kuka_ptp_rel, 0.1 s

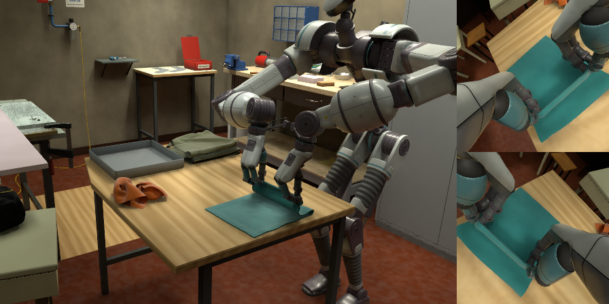R joints 84 20 -71 105 48 -96 58, 605 96 794, -40 -12 -91, 87 25 -42, 0, tips 23 51 152, 30 70 154, 6 66 153. L joints 127 61 -124 118 68 -57 61, 587 271 793, -41 2 -91, -91 6 41, 0, tips 22 -54 152, 34 -68 156, 6 -59 152. Torso joints 421. Base. Camera 1522 1250 1372, -53 -79 -31, -83 55 3

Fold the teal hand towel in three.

R: PTP_REL {A1 -0.02, A2 -0.49, A3 0.15, A4 -1.79, A5 0.57, A6 0.31, A7 -0.90}
L: PTP_REL {A1 -0.60, A2 -0.73, A3 0.19, A4 -1.60, A5 1.36, A6 0.37, A7 -1.28}
